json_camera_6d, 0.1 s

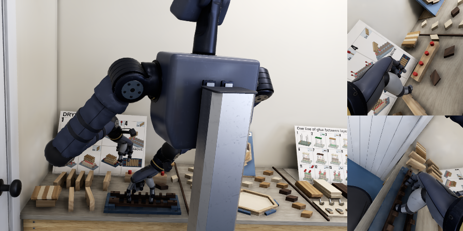R -129 318 1206, -8 97 22, -99 -6 -11, 45, tips 15 6 125, 15 86 125, 6 45 63, -10 42 56, -22 42 51. L -218 204 1414, -8 97 22, -43 17 -89, 26, tips 15 -18 124, 15 -75 125, 6 -43 74, -10 -40 66, -21 -39 60. Base. Camera 1491, 9 -97 -22
{"right": {"position": [-0.129, 0.318, 1.206], "rotation": [0.099, 0.226, -0.969, -0.992, -0.057, -0.115], "gripper": 0.045, "thumb": [0.015, 0.006, 0.125], "index": [0.015, 0.086, 0.125], "middle": [0.006, 0.045, 0.063], "ring": [-0.010, 0.042, 0.056], "little": [-0.022, 0.042, 0.051]}, "left": {"position": [-0.218, 0.204, 1.414], "rotation": [0.901, 0.165, -0.400, -0.426, 0.166, -0.890], "gripper": 0.026, "thumb": [0.015, -0.018, 0.124], "index": [0.015, -0.075, 0.125], "middle": [0.006, -0.043, 0.074], "ring": [-0.010, -0.040, 0.066], "little": [-0.021, -0.039, 0.060]}, "base": [0.000, 0.000, 0.000]}

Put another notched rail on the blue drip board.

{"right": {"position": [-0.118, 0.292, 1.211], "rotation": [0.055, 0.223, -0.973, -0.995, -0.068, -0.072], "gripper": 0.048, "thumb": [0.015, 0.003, 0.125], "index": [0.015, 0.088, 0.125], "middle": [0.006, 0.045, 0.064], "ring": [-0.010, 0.042, 0.056], "little": [-0.021, 0.042, 0.051]}, "left": {"position": [-0.202, 0.221, 1.427], "rotation": [0.892, 0.174, -0.417, -0.444, 0.168, -0.880], "gripper": 0.017, "thumb": [0.015, -0.025, 0.124], "index": [0.015, -0.070, 0.125], "middle": [0.006, -0.043, 0.074], "ring": [-0.010, -0.040, 0.066], "little": [-0.021, -0.039, 0.059]}, "base": [0.000, 0.000, 0.000]}
